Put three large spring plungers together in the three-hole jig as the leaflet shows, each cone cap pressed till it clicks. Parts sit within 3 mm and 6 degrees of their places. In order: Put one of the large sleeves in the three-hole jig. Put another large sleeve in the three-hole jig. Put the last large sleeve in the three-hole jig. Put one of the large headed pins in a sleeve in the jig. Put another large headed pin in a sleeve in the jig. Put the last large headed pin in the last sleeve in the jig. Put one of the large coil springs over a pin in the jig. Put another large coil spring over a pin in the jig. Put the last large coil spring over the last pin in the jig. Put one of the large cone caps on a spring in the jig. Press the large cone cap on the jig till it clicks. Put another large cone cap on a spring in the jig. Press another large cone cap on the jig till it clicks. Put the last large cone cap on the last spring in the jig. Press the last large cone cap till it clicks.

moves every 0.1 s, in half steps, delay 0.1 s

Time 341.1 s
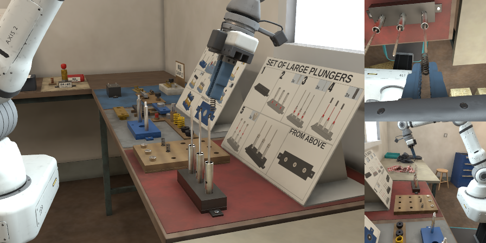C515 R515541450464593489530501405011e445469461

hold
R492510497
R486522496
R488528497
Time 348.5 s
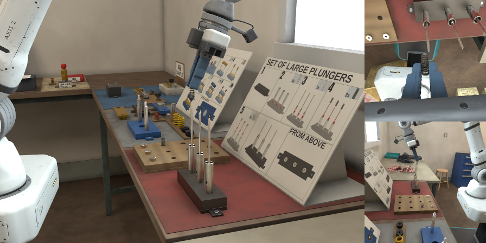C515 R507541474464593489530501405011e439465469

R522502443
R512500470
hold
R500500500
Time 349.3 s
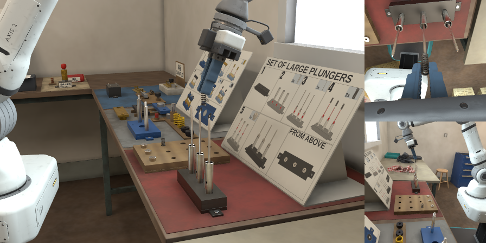C515 R511541464464593489530500405011e441466467

R486526496
R494534498
R500554500
R502572501
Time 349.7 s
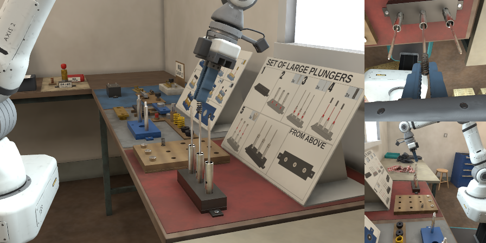C515 R509546463464593489530500405011e440466466

R500584500
R500584500
R498572499
R500556500
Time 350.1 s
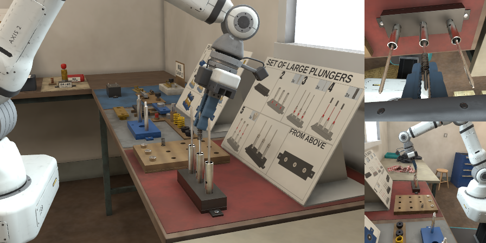C515 R509562463463592489530500405011e445469466

R500546500
R500538500
R500524500
hold
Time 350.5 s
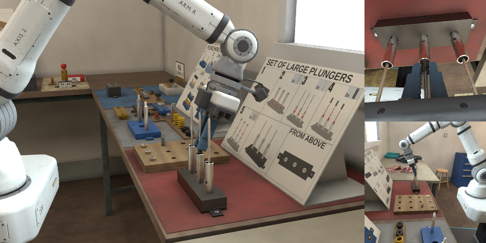C515 R509573463464592489530500405011e449472467

hold
R500500500500500500513
hold
hold
hold
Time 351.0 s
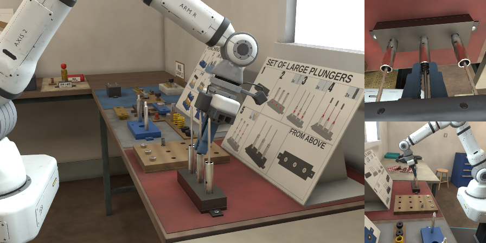C515 R509574463464593489530500405013e450472467

hold
hold
R503498502
R524492511
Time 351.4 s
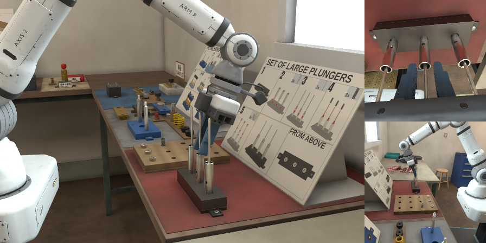C515 R509574463464593489530500405024e450472467

R541486526
R531488560
R500492593
R475496610
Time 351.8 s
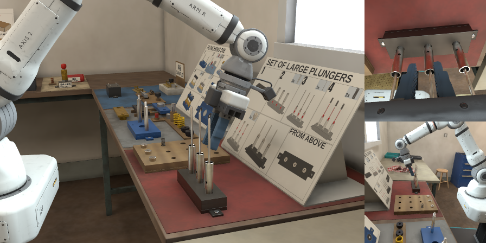C515 R514572469464593489530500405024e453475469

R465502611
R458510608
R451516607
R446522601
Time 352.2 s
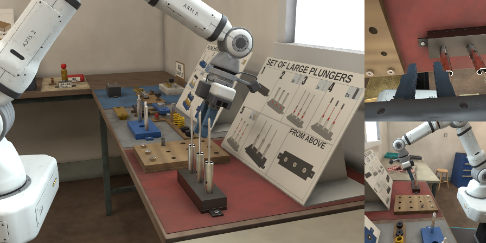C515 R508572491464593488530500405024e450473479

R444524600
R442526598
R442526598
R443528597
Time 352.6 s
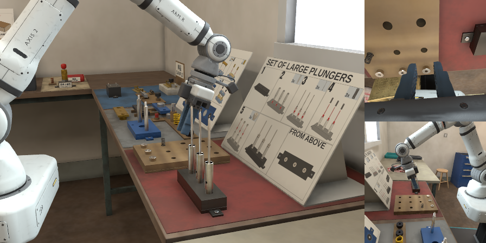C515 R497577512464593488530500405024e446473488

R446526593
R452522579
R465516559
R482510531
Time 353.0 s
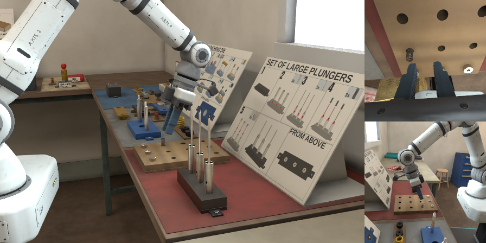C515 R486582530464593488530500405024e443474497

hold
hold
hold
R500516500
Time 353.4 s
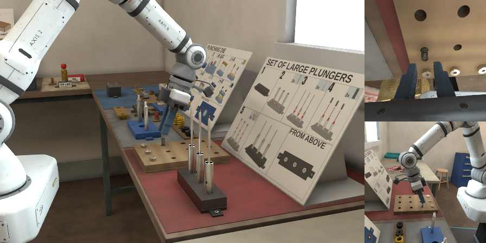C515 R484584534464593489530500405024e443474499

R498532499
R498536499
R500526500
R502514501
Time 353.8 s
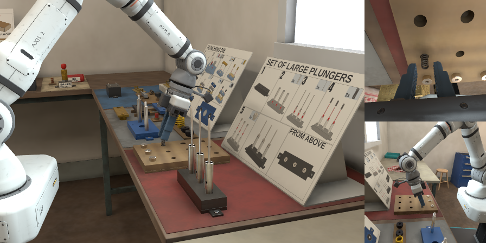C515 R484589534464592489530500405024e445476500

hold
hold
R498500499500500500476
hold
hold
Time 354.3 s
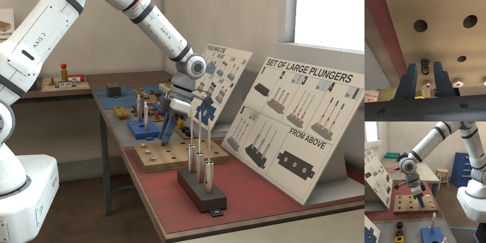C515 R484590534464593489530500405024e445477501

R500498500
hold
hold
hold
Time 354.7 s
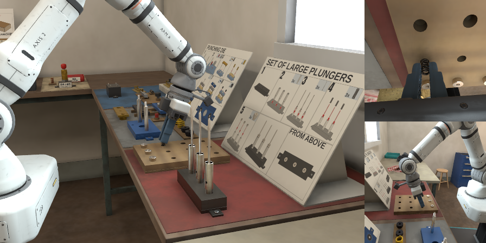C515 R484590534464593489530500405011e445477501

hold
R500472500
R502444497
R509418478
R517412454
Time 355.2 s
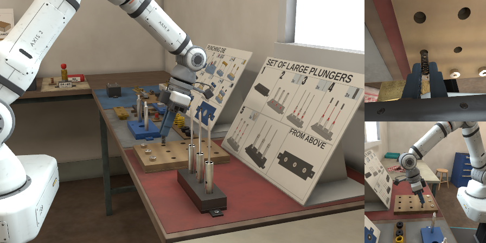C515 R484583534464593489530500405011e443475499

R526414433
R530422422
R534428417
R535430415
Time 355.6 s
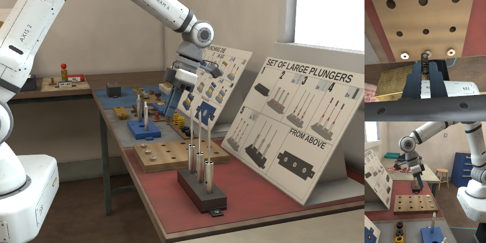C515 R490566520464593489530501405011e438468490

R533430414
R533430414
R534432413
R535438411
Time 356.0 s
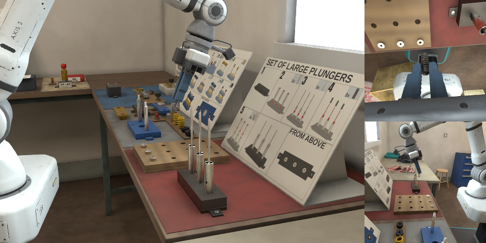C515 R496552503464593489530501405011e436465481

R538448406
R538458406
R533474419
R523488437
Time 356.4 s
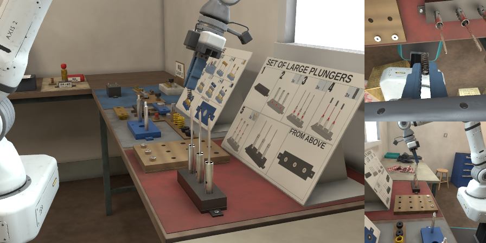C515 R504542484464593489530501405011e436464474

R513496465
hold
R500500500
hold
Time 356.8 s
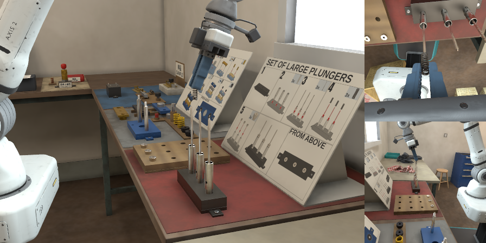C515 R506541477464593489530500405011e438465471

R500502500
R492510497
R486520496
R488526497
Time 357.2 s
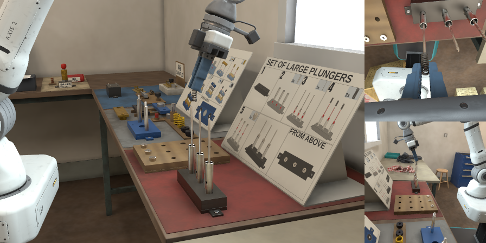C515 R506542477464592489530500405011e438465471

R494534498
R500554500
R500572500
R499584502
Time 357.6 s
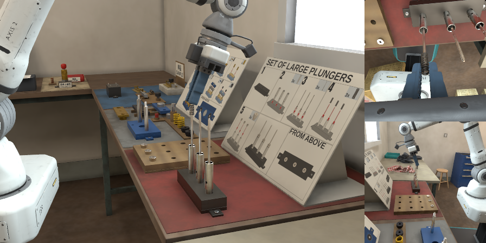C515 R504551477464592489530500405011e438465471

R499584502
R500572500
R500556500
R498544499
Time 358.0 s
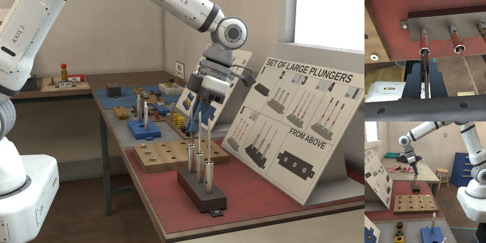C515 R504567477463592489530500405011e444468472

R500538500
R500524500
hold
hold
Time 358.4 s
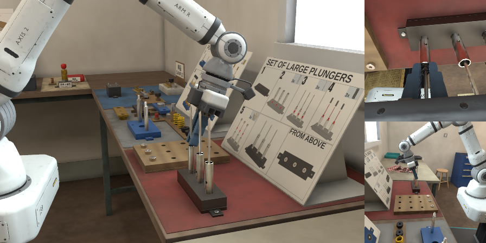C515 R504574477464592489530500405011e447470472

hold
hold
hold
hold
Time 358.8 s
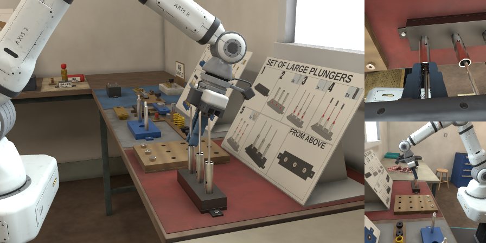C515 R504574477464593489530500405011e447470472

hold
R500500500500500500513
hold
hold
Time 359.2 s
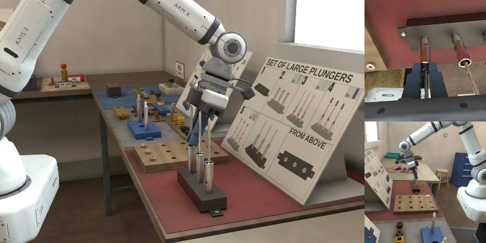C515 R504574477464593489530500405012e447470472

hold
hold
R514494504
R533488511
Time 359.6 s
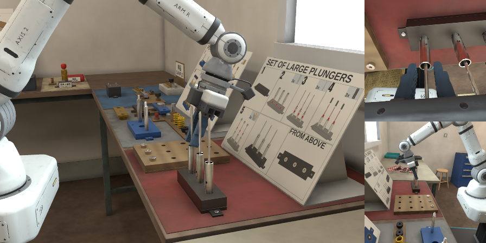C515 R504574477464593489530500405024e447470472

R534488536
R516494565
R479504579
R447518573500500500508
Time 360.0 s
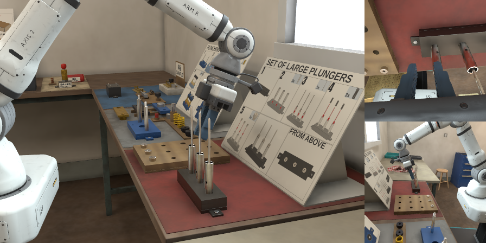C515 R509572486464592489530500405024e450473475

R424532556
R413538544501500498500
R411540536
R412540534
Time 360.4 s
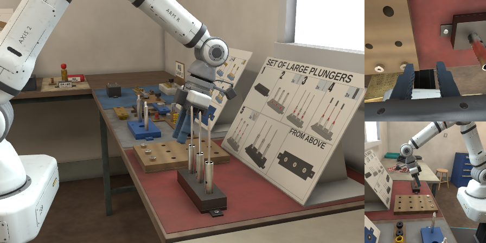C515 R494578497464593488530500405032e444470481

R424536530
R440528524
R463516514
hold
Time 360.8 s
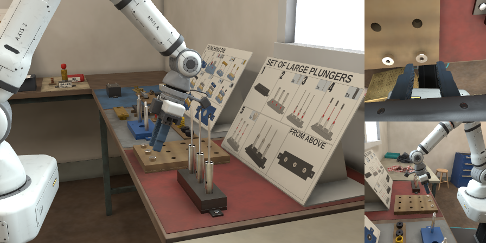C515 R479585503465593489530500405032e438467484

hold
hold
hold
R500516500
R500530500
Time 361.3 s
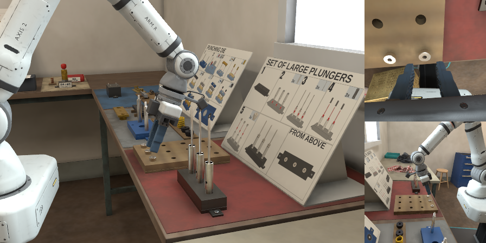C515 R479586503464593489530500405032e438467484

R500534500
R500524500
R500514500
hold
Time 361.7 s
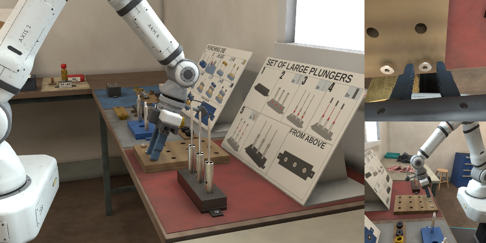C515 R479591503464593489530500405032e441469485

hold
R498498499500500500468
hold
R500500500
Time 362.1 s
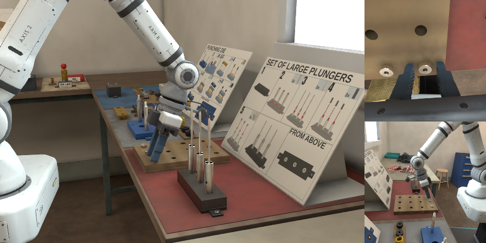C515 R478592503464593489530500405031e441469485

hold
hold
hold
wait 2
R501476498
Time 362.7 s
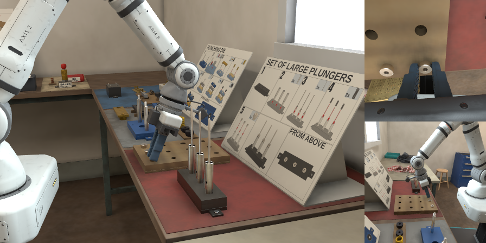C515 R479592503464593489530500405019e441469485

R503450495
R512424481
R522414465
R534410453
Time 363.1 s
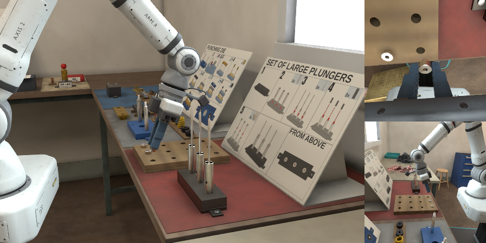C515 R480581501464593489530500405019e437466483

R539414446
R541418443
R539420442
R541422439
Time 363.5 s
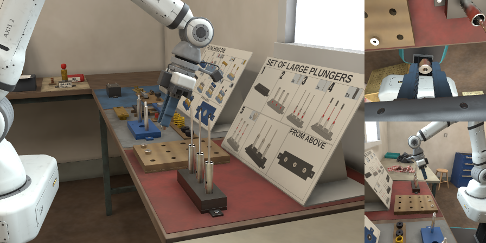C515 R488564490464593489530501405019e432462476

R545426436
R549436429
R553448424
R557464418
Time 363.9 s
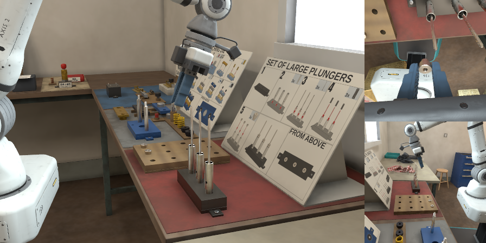C515 R497549476464593489530501405019e431462471

R561476415
R562488414
R558496416
R547500430
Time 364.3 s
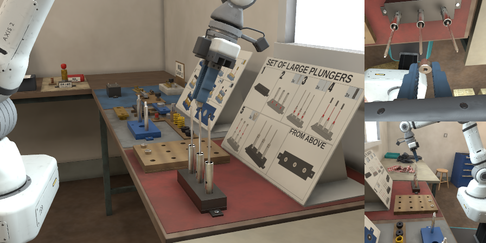C515 R510545459464593489530501405019e439466466

R535500449
R519500474
hold
hold
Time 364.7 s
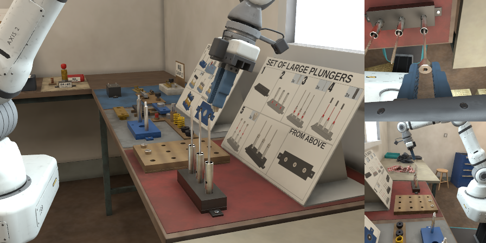C515 R516545450464593489530500405019e446470462

hold
R488508497
R478516493
R480520494
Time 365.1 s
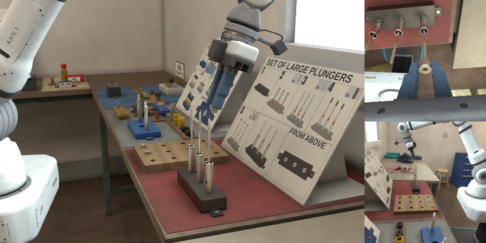C515 R514546450464593489530500405019e446469462

R492524497
R498538499
R500556500
R500572500
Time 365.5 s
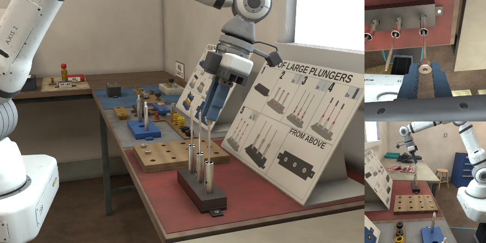C515 R513553449464593489530500405019e445469461

R500580500
R498572499
R498556499
R500540500
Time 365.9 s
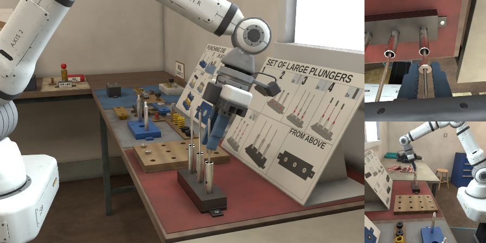C515 R512568449464593489530500405019e450472461

R500530500
R500516500
hold
R500500500
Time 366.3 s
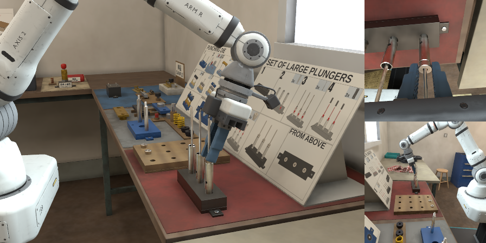C515 R513573449464593489530500405019e452474461

hold
R500500500500500500510
R500500500500500500505
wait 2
R498498499
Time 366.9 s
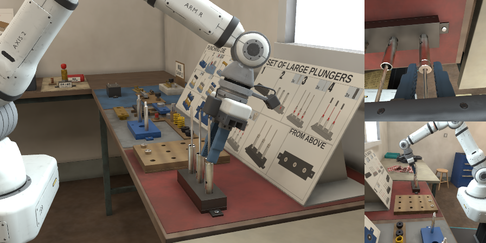C515 R513573449464593489530500405024e452474461

R494488498
R489478498500500500489
R492482497
R497492498
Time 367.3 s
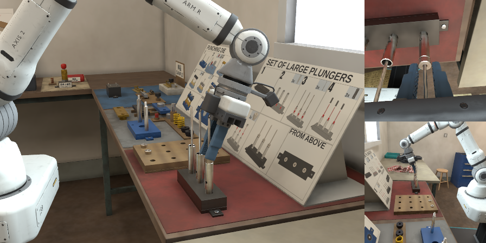C515 R512571449464593489530500405019e450473461

hold
R500498500500500500492
R499504502
R500510500
